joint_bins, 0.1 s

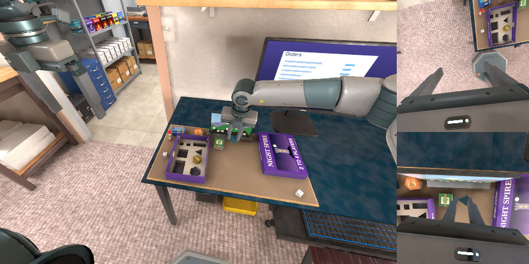R joints 96 20 -105 97 -97 75 -96, 645 -47 76, 19 -2 -98, -8 -100 0, 29. L joints 153 70 -125 123 120 -101 50, 403 402 339, 0 0 -100, 0 -100 0, 128. Torso joints 609. Base. Camera 135 17 588, 70 14 -70, 19 -98 0

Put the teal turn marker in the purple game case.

129 120 130 130 129 130 133 50 128 128 128 128 128 128 128 255 128 128 128 128
